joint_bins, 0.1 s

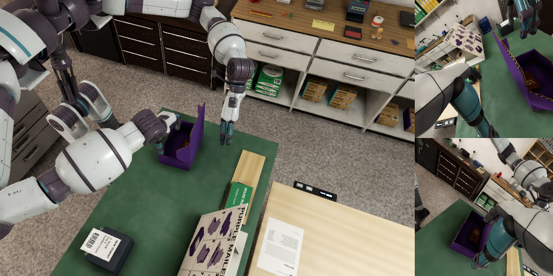R joints 77 60 -75 124 97 -57 -36, 484 -108 1053, 3 4 -100, -3 100 4, 105, tips 21 -5 153, 30 121 154, 5 120 154. L joints 81 42 -79 96 91 -60 -28, 668 74 999, -3 7 -100, -22 97 8, 119, tips 21 25 145, 30 -141 147, 6 -142 148. Torso joints 553. Base. Camera 821 -627 1879, -19 56 -81, 94 35 3

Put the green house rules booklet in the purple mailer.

126 135 129 127 133 128 122 226 128 128 128 128 128 128 128 128 128 128 119 128 119 126 129 123 255 128 128 128 128 128 128 128 128 128 128 128 128 128
